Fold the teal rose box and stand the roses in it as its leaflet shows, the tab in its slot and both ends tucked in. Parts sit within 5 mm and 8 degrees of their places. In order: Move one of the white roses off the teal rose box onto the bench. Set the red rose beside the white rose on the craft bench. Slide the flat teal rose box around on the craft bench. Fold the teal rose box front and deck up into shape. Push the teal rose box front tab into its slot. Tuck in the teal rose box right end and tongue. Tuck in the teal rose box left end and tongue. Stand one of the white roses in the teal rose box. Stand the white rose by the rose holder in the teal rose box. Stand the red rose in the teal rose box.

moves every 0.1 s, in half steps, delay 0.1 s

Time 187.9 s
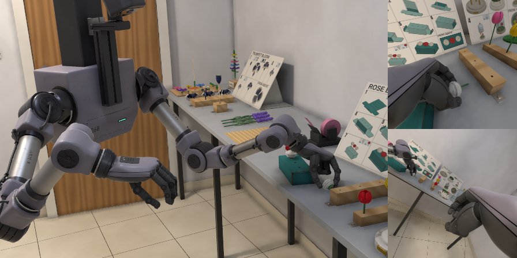C516 R476608483542591503590457506019t515530624i522564625m505564626r488564622l468565609e378627506 L597650585510590457403500477034t515479625i522430626m505430626r489460566l473462560e499639632

Lt501491499i500503499m500502499r500500497l500500497
Lt501492499m500500499
L502496500t500495500m500502500r500500497
L502482500t500496499m500502499r500500497l500500498
L502464500l500500498
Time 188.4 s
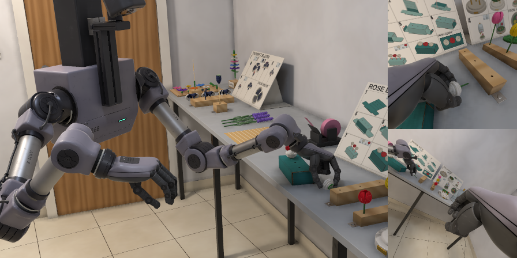C516 R476608483542591503590458506019t515530624i522564625m505564626r488564622l468565609e378627506 L597649585510590457403500477033t515478625i522431625m505430625r489460562l473462557e500639632

L501436504t501495499r500499498
L499424508t501494499i500504500m500502500r500499498l500499498
L499444508
Li500504499
Lt500493499i500504499m500503499l500499499
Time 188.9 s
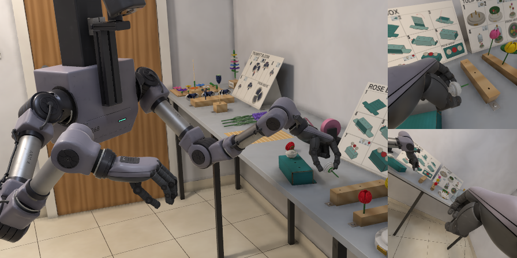C516 R476608483542590503590457506019t515530624i522564625m505564626r488564622l468565609e378627506 L597635586510590457403500477032t515478624i522431626m505431625r488459559l473461554e504635630

Li500504499r500500499
L498498500502502498500
L496496503511510495500
L491494507517522492500t501493499i500504499r500499499
L489492509522528489500l500500499
